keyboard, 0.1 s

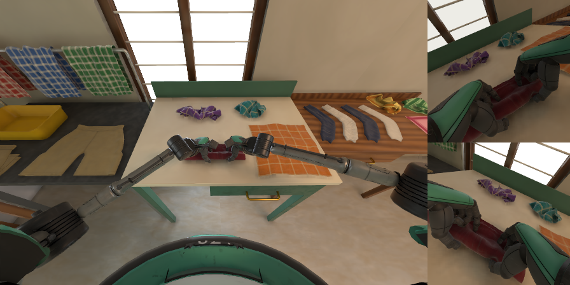R 68 528 369, -30 95 -3, -11 0 99, 25, tips 15 19 124, 15 75 125, 6 43 74, -10 40 66, -21 39 60. L -18 528 363, 32 95 -3, -11 0 -99, 26, tips 15 -19 124, 15 -76 125, 6 -44 74, -10 -40 66, -21 -39 60. Base. Head 0 48. Camera 1393, 0 77 64, 100 0 0

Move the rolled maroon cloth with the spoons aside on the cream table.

R> d1 r1 x16 thumb 1 6 -1 index 1 -6 -1 middle 0 0 -3 ring 0 -1 -2 little -1 -1 -2 L> x22 thumb 1 -7 -2 index 1 7 -2 ring 0 1 -1 little 0 0 -1
